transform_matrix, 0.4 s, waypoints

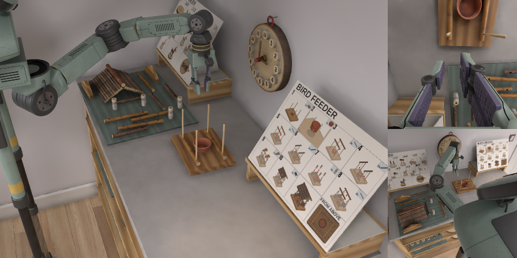R 795 -95 206, 0 -7 -100, -100 2 -1, 25. Base. Camera 233 -1357 982, 32 76 -57, 92 -38 1
matrix: -0.015 -1.000 0.004 0.795 -0.997 0.015 -0.070 -0.095 0.070 -0.005 -0.998 0.206; gripper: 0.025
base: 0.000 0.000 0.000

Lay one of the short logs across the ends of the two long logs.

matrix: 0.005 -1.000 0.004 0.793 -0.999 -0.005 -0.034 0.054 0.034 -0.004 -0.999 0.168
